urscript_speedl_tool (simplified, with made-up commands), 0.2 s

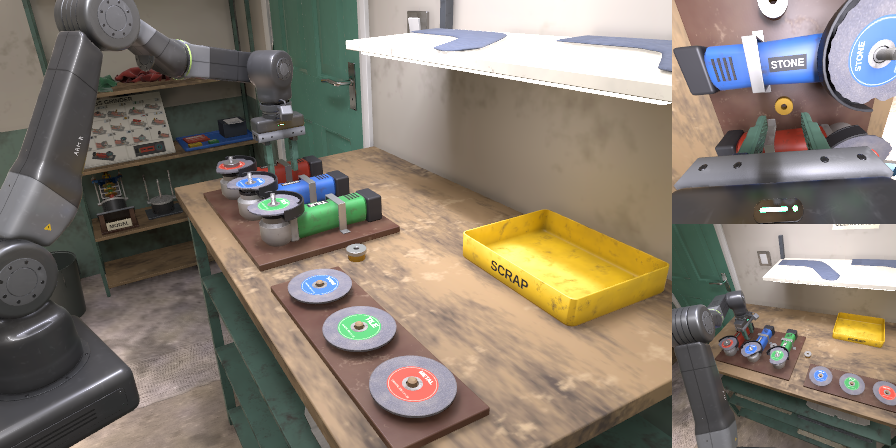R -149 384 1173, 0 100 0, -90 0 -44, 46. Base. Camera 474, -3 42 91, 100 7 0

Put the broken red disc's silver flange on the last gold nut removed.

speedl(in_tool([-0.026, 0.033, -0.178, 0.01, 0.00, 0.33]), a=5)
rq_move(139)
set_base([0.000, 0.000, 0.00])
